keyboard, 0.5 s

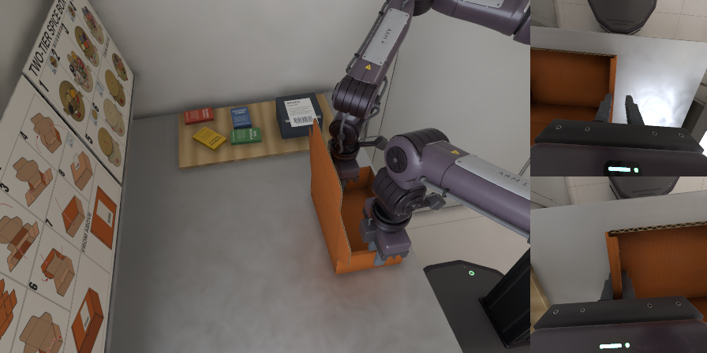R 152 772 633, 0 100 0, 16 0 -99, 9. L 192 702 396, 0 100 1, 16 1 -99, 24. Base. Camera 1653, -4 75 66, 100 5 0

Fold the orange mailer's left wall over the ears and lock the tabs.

R> x9 L> f11 w1
